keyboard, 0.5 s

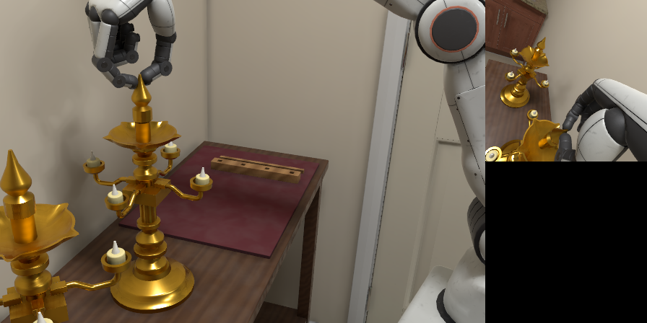R -157 233 779, 0 100 0, -78 0 -62, 0, tips 23 50 155, 26 78 158, 9 63 99, -14 59 88, -31 58 79. Base. Camera 1345, 1 42 91, 100 -2 0

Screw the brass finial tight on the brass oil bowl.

> z2 thumb -12 0 0 index 10 1 1
